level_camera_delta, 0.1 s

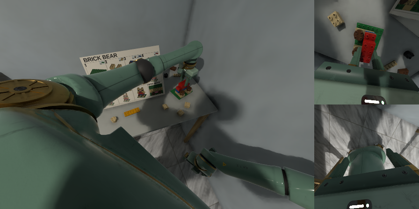R 206 680 64, 0 100 0, 77 0 -64, 110. L 175 469 511, 0 100 0, -57 0 82, 30. Base. Head 40 54. Camera 1315, 0 81 58, 100 0 0

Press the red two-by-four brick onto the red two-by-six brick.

R501500502500500500500 L499508500500500500470 B500500500 E500500
